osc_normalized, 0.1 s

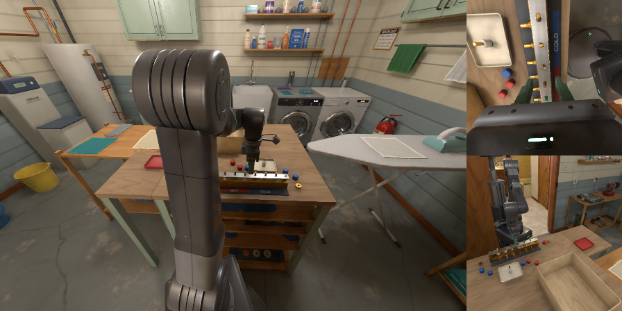R 375 -284 976, 0 0 -100, -92 39 0, 46. Base. Camera -87 -31 1415, 76 -28 -58, -35 -94 0

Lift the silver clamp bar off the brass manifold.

[0.004, -0.002, -0.065, -0.001, -0.005, 0.000, 0.17, 0.000, 0.000, 0.000]
